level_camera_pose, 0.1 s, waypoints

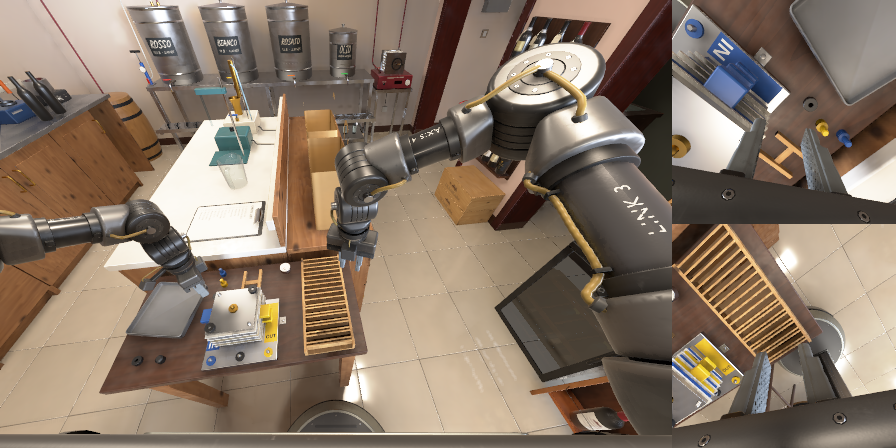R 37 494 334, 0 100 0, 97 0 -26, 30. L -416 635 343, 0 100 0, -61 0 79, 38. Base. Head 0 46. Camera 1616, 0 72 70, 100 0 0
R509624333500600500597500474030 L396659336500600500439500579038 B500500500 E500500

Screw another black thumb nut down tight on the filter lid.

R509624333500600500596500473030 L393665340500600500410500543038 E496500
